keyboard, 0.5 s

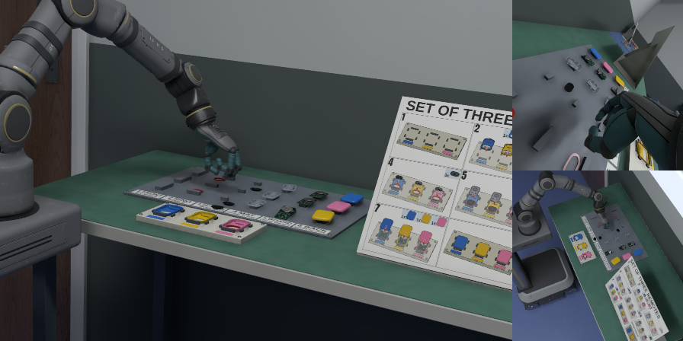R -47 466 1725, -5 100 1, 87 5 -49, 5, tips 15 27 91, 15 52 92, 5 37 63. Base. Camera 503, 1 25 97, 100 -6 0

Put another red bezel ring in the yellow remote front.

> a10 f16 w88 k1 e1 l2
